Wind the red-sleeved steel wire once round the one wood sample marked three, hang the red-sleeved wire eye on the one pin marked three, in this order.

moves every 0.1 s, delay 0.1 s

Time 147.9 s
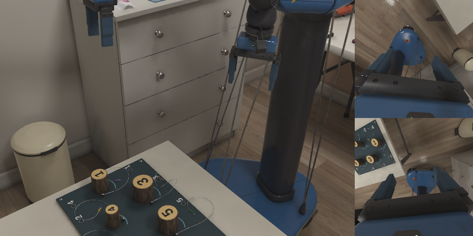C535 R446603490496599488451509587094e498573553 L545628477496600498405497530094e614577522

hold
R500503500 L500503500
R500510500e500509500 L500510500e500509500
R500517500e500518500 L500517500e500518500
R500520500e500522500 L500520500e500521500
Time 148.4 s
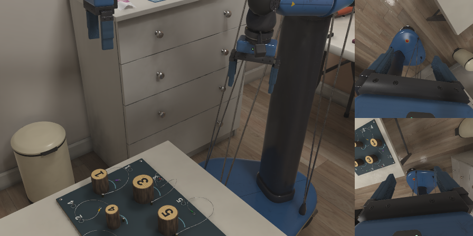C535 R446607491497599488451509587094e498577553 L545633477496600498405497530094e614581522

R500518500e500520500 L500518500e500520500
R500512500e500514500 L500512500e500515500
hold
hold
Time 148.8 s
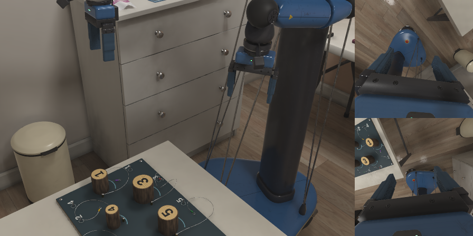C535 R446613490496599488451509587094e498583553 L545638477496600498405497530094e614587522

hold
hold
hold
L483505488500486500460
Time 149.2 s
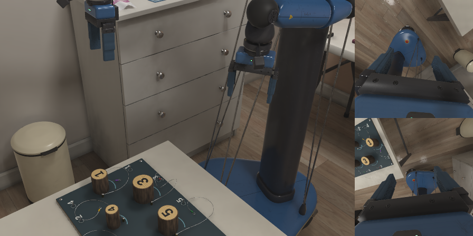C535 R446613490496599488451509587094e498583553 L545638477496600498405497530094e614587522

L467509475501471500460
L462511471501468500460
L462511472501469499500
L463511473501469500460
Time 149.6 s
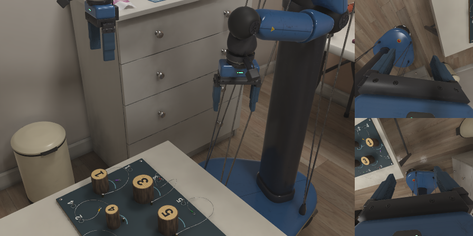C535 R446613490496599488451509587094e498583553 L531642467497600498401497490079e601595514

L464511473500468500460
L464512473500468500460
L464513474501469500461
L465514474501469500500
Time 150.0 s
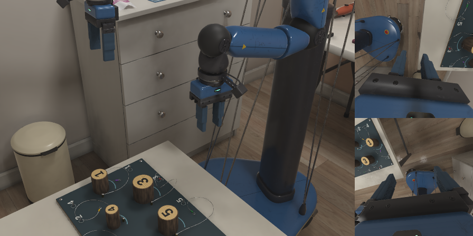C535 R446612491496599488451509587094e498583553 L513649454499600499421499439023e579602499

L464515473500468500500
L465517473500468500500
L466519474500469500500
L467521476500471500500
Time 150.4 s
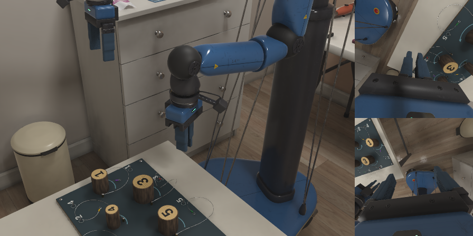C535 R446613490496599488451509587094e498583553 L499656443500600499454500411013e566602491

L470522478500475501500
L482514487500486501500
hold
hold
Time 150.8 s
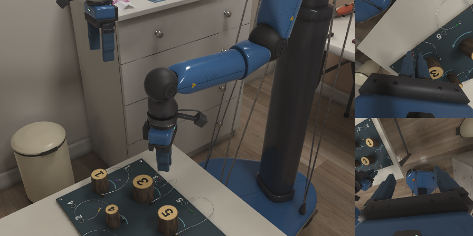C535 R446613490497599488451509587094e498583553 L489663435501600500482500402013e554600482

L501499501500500501500
hold
L501501500500499500500
L501503502500494500500
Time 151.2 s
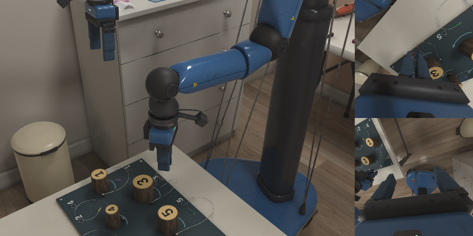C535 R446613491496599488451509587094e498583553 L489663435500600500482500402013e554600482

L501506503500488500500
L501508504500486500500
L501508503500486500500
L501508502500485500500
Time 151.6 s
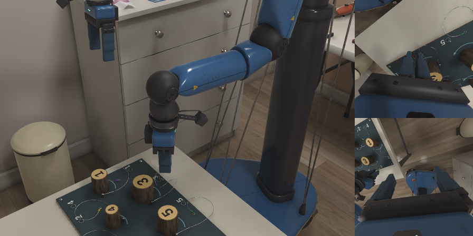C535 R446613490496599488451509587094e498583553 L489666437500600500502500400013e554600482

L501508501500486500500
L500511501500489500500
L500514500500493500500
L500509500500496500500
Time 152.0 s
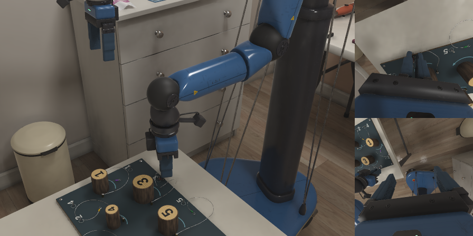C535 R446613490496599488451509587094e498583553 L489672437500600500519500402013e554600482

hold
hold
hold
hold
L500501500
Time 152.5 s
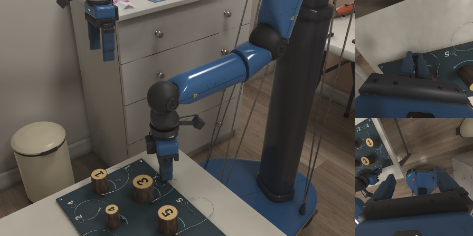C535 R446613490496599488451509587094e498583553 L489672437500600500521500402013e554600482

L500504501500501501500
L500505501
L501505500
L500505500
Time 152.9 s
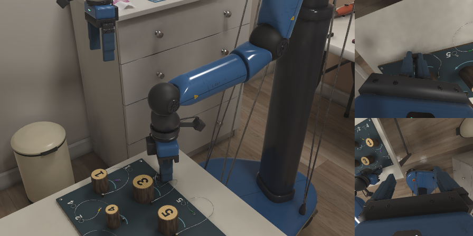C535 R446613490497599488451509587094e498583553 L489674437499600500520500402013e554600482

L500505500
L500500500
hold
hold
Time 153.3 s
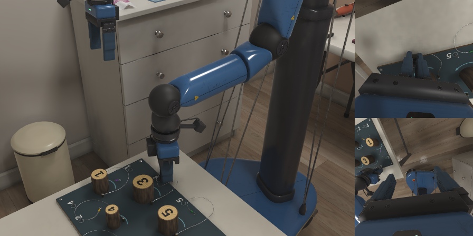C535 R446613491496599488451509587094e498583553 L490674437499600500520500402013e554600482

hold
hold
hold
hold
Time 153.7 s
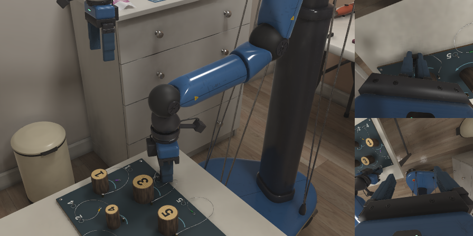C535 R446613491496599488451509587094e498583553 L490675437499600500520500402013e554600482

hold
hold
hold
hold
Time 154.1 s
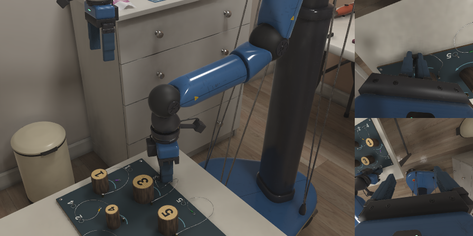C535 R446613490496599488451509587094e498583553 L489675437499600500520500402013e554600482

hold
hold
hold
hold
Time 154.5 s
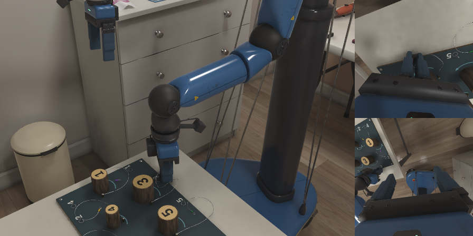C535 R446613490496599488451509587094e498583553 L489675437499600500520500402013e554600482

hold
hold
L500490500500500500503
L499481500
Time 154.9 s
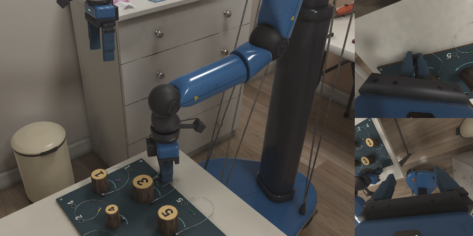C535 R446613490496599488451509587094e498583553 L490674437499600500520500402013e554600482

L499484500497495504500
L498490499494490509500
L498493499492488511500
L498493498492488512500
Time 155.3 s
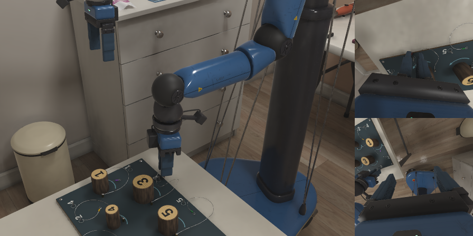C535 R446613490497599488451509587094e498583553 L489668437493600495528497404016e558601485

L497493498492488512500
L497494499492488511500
L497494500492488511500
L498494500492488512500
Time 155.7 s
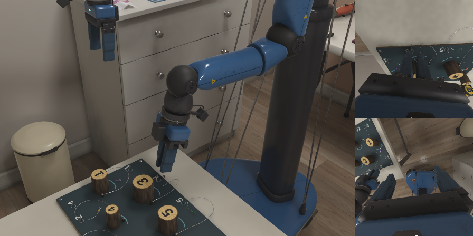C535 R446613490497599488451509587094e498583553 L488665436477595478548492413016e569602493

L498494500492488512500
L498494501492488512500
L498495502492488512500
L499496502492488511500
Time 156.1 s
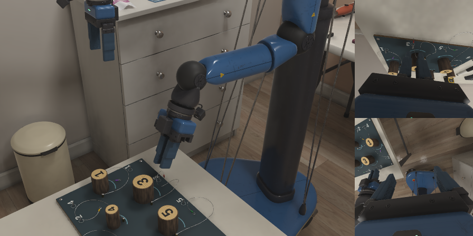C535 R446613490496599488451509587094e498583553 L486662436466586461565492425016e577602497

L498496502492488511500
L498496503492488512500
L499497503492488511500
L500498502493489510500
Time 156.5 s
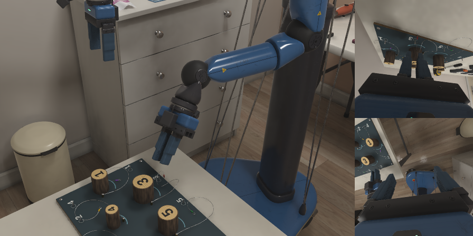C535 R446613490497599488451509587094e498583553 L486661438461573444579496439016e582602498

L500499501496494507500
hold
hold
hold
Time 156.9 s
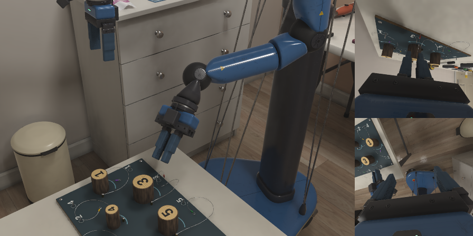C535 R446613490496599488451509587094e498583553 L486660438460567438584500446016e583602498

L500499500 B500503504
B502510516
B503521533
B504531547
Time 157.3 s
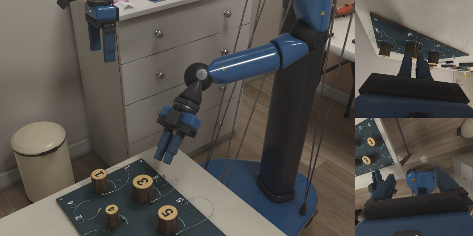C535 R449612484497599487448509585094e499583545 L490659433462567436586499449016e587602494

B505538557
B505541563
B504541564
B504537558
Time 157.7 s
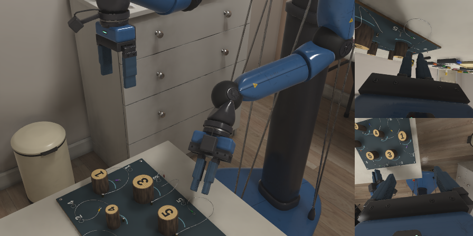C535 R468613444499599488433508574094e506583514 L517661402474567431594500465016e602602481

B504531548
B503522535
B501511519
hold
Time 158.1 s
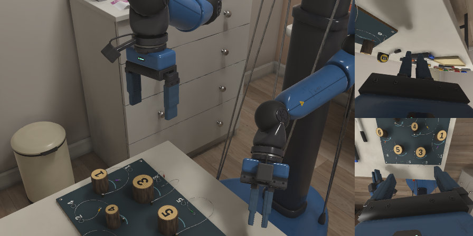C535 R485613421500599488425508565094e512583498 L540660385483567428597500477016e611602475

hold
hold
hold
hold
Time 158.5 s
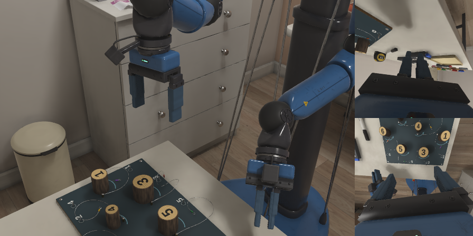C535 R486613421501599487424509564094e513583497 L541660385484567427598500478016e612602475

R501500499500501500460 L499501501
R497498509497505497460 L486500516501502500500
R492496520494510493460 L472498533501505500500
R490496524493512492460 L466497539501505500500
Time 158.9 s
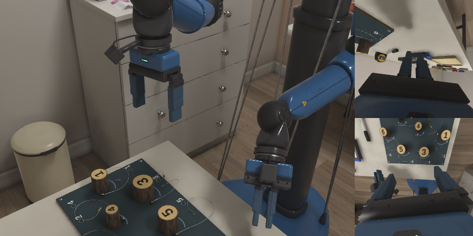C535 R485612422503599485428513568084e512585501 L537660389482568429597500476016e613602473

R491496522494512492460 L465498539501505499500
R492497519494511492460 L465499537501506500500
R493498517494511492460 L466500536501506500500
R494498516495511492500 L466500535502505500500
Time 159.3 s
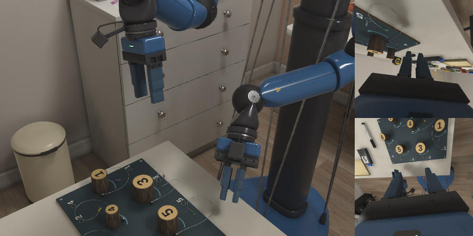C535 R481610432512596473444529578050e510590511 L521659407477568431595500468016e609602469

R494498516496511491500 L465500535502505500500
R493499517496512491500 L464499535502506500500
R493500517496512491500 L463500535502506500500
R494501516496511490500 L462501532501505499500
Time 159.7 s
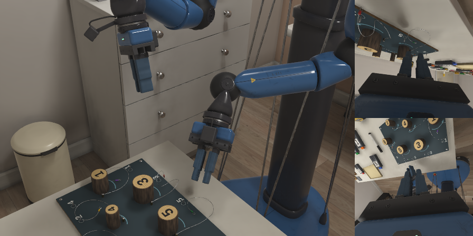C535 R478610439518591464464541584014e510594519 L506659422471570434592500460016e599602466

R495501514497511490500 L462503528501504500500
R496502513497511490500 L464507517
R497503513497511490500 L468510506
R497503512498512490500 L477512496
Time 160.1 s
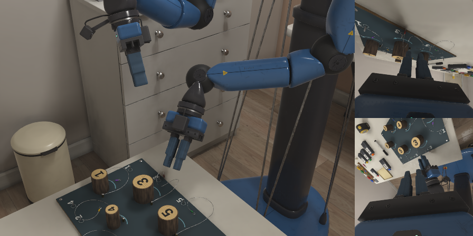C535 R476611446525586455486549586014e510596525 L489662432469570436590500456016e583600467

R497504510499511490500 L488512491
R498503506499506494500 L496507493
R500501502
hold
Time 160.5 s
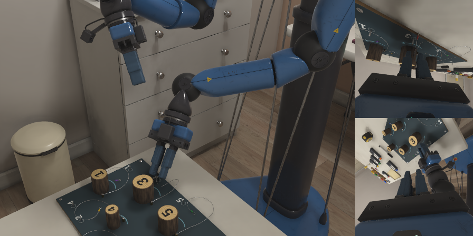C535 R475612450529582450502552586014e511597529 L484666429469570436590500456016e579599467

hold
L500500500500500499484
hold
hold
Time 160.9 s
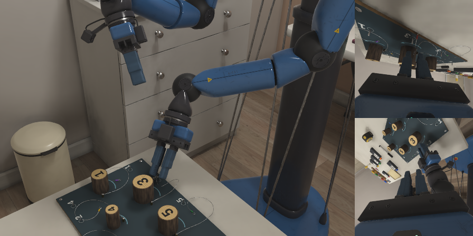C535 R475612449529582450502552586014e511597529 L484666429469571436590500456016e578599467

hold
hold
hold
hold
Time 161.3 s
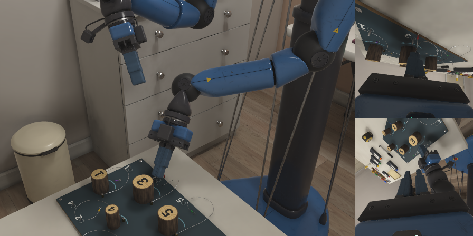C535 R475612450529582450502552586014e511597529 L484666429469571436590500456000e578599467

hold
hold
hold
R499502505500505495500 L499494503505502505500
R497505510499510490500 L498489504511504510500
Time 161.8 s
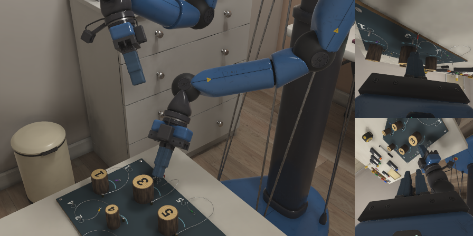C535 R475612450530581449506551586014e511597529 L484665430466572439589504455000e581600466

R498506511499511489500 L499489503513505511500
R500507509500511489500 L500491502512505511500
R500508507500511488500 L500493502512505511500
R500509505500510488500 L499494501513505511500
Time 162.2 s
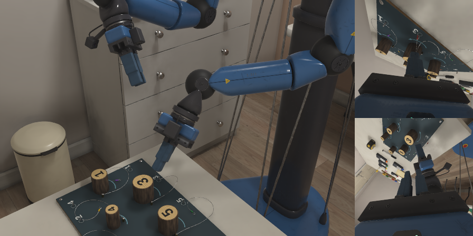C535 R474615454534575444527549583014e513598533 L484661431452575454584525452000e589601466

R500511504501510489500 L499495501513505511500
R501511503501510489500 L500496502513505511500
R503512503502510489500 L500496502513505511500
R503513502502510489500 L500496501512505511500
